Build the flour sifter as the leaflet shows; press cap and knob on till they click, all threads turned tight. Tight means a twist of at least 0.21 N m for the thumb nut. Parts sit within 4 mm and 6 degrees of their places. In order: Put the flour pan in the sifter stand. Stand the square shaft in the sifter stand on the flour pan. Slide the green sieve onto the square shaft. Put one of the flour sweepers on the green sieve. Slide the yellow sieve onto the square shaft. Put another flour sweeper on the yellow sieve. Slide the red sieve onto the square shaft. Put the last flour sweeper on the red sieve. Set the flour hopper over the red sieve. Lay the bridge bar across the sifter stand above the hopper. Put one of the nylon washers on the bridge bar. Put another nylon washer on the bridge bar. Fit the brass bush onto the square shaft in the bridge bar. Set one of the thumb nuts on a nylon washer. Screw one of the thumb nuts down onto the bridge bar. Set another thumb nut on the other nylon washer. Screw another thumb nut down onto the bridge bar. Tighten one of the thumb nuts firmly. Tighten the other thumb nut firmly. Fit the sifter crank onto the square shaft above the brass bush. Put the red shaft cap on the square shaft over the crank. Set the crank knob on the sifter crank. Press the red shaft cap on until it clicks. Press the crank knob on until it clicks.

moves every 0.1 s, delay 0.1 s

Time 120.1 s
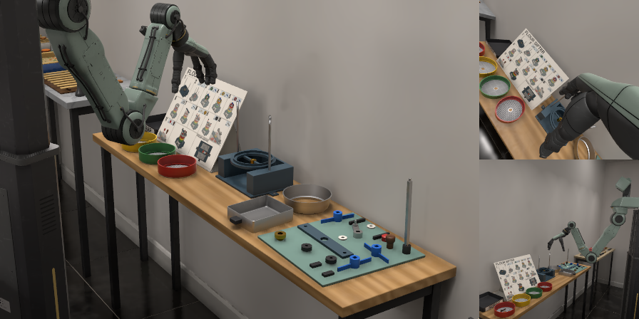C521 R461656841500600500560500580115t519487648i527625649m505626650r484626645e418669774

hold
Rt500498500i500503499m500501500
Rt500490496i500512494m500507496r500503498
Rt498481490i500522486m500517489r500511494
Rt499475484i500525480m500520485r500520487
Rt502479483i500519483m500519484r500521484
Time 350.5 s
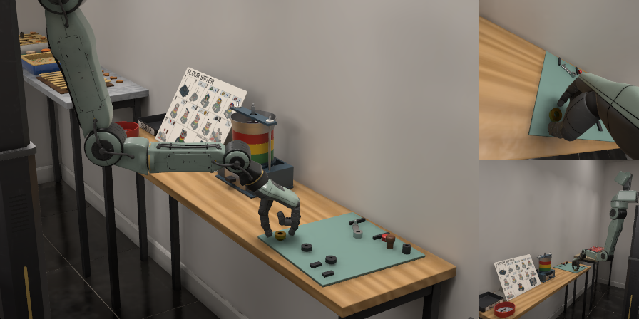C521 R527734738500600500599500514027t520525649i520588650m508553589r486548579e413667730

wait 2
Rt500501500i500499500
Rt500504500i500495500
hold
Rt500504500i500495500
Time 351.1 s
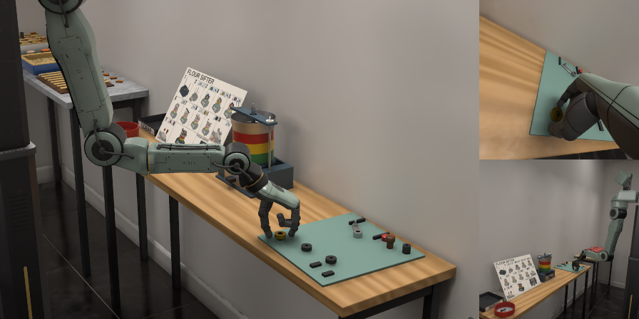C521 R527734738500600500599500514023t520527649i520585650m508553589r486548579e413667730

Rt499504500i500495500
Ri500495500
Rt500504500i501495500
Rt500504500i500495500
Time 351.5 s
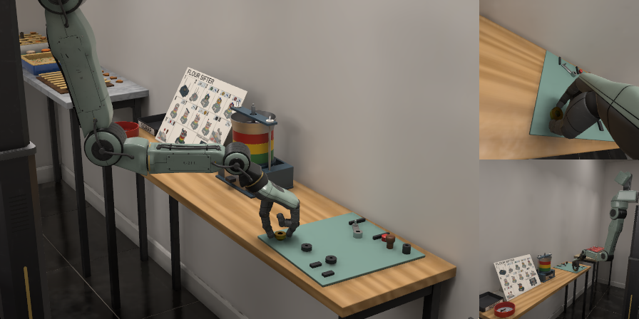C521 R527734738500600500599500514017t519531649i520580650m508553589r486548579e413667730

Rt500501500i500498500
Rt501506498i501493498m500499498r500501498
Rt501511497i502489497m500500496r500500496
Rt501513497i502488497
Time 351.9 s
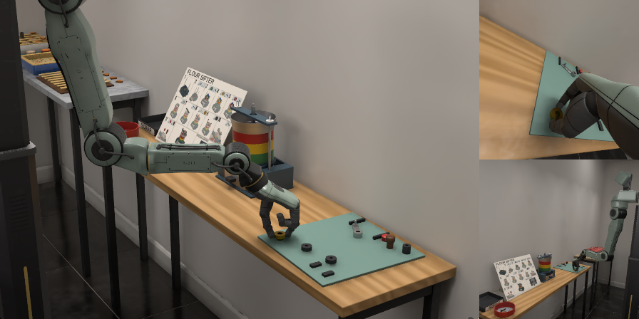C521 R527734738500600500599500514014t519532648i521577650m508553587r486549577e413667730

Rt501513497m500500496r500500497
Ri501488497m500500496r500500497
Rm500500496r500500497
Rm500500496r500501497
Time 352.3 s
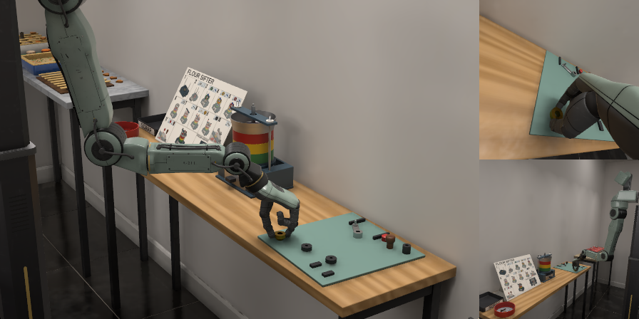C521 R527734738500600500599500514014t519533648i520577650m508553582r486548573e413667730

Rm500500496r500501497
R500498500
R499489502m500500497r500501497
R498478505
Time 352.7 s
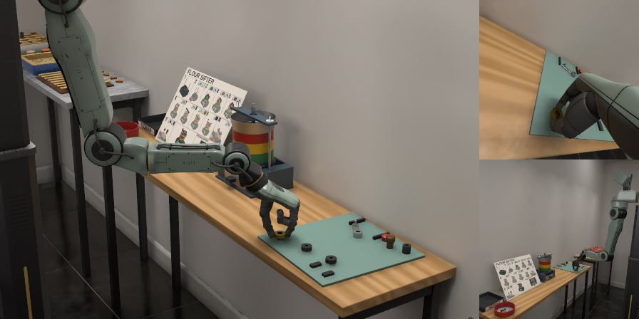C521 R527732738500600500599500514014t519533648i520577650m509553578r486550570e412667730

R494470515m500501498r500501498
R489466527
R486463537t502512497r500501499
R484462544
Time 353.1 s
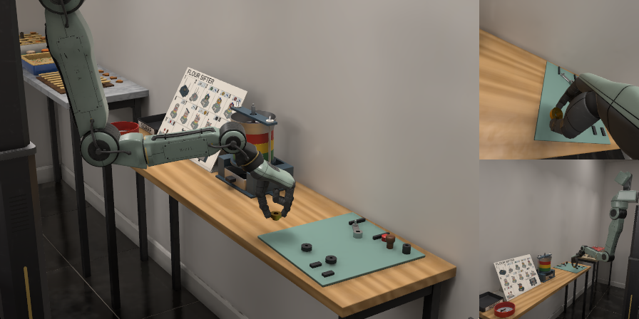C521 R523718749500600500599500514014t519533648i520577650m509554576r486551568e408668732

R484462548
R485462550
R487463551
R488464552
